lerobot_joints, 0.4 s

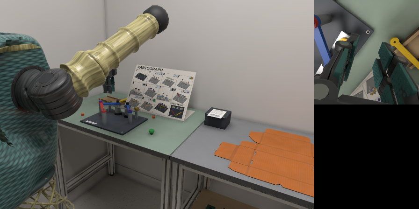R joints 118 17 58 97 -64 -66 -37, 729 50 140, -1 -1 -100, 97 23 -1, 34. Torso joints 567. Base. Camera -446 -786 563, 86 37 -34, 41 -91 3
{"j1.pos": 118.0, "j2.pos": 16.8, "j3.pos": 57.6, "j4.pos": 97.3, "j5.pos": -63.7, "j6.pos": -66.5, "j7.pos": -36.5, "grip.pos": 30, "t1.pos": 566.8, "forward.pos": 0.0, "left.pos": 0.0, "turn_left.pos": 0.0}

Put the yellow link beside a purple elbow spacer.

{"j1.pos": 109.6, "j2.pos": 14.4, "j3.pos": 62.1, "j4.pos": 82.2, "j5.pos": -67.6, "j6.pos": -71.6, "j7.pos": -82.2, "grip.pos": 30, "t1.pos": 566.2, "forward.pos": 0.0, "left.pos": 0.0, "turn_left.pos": 0.0}
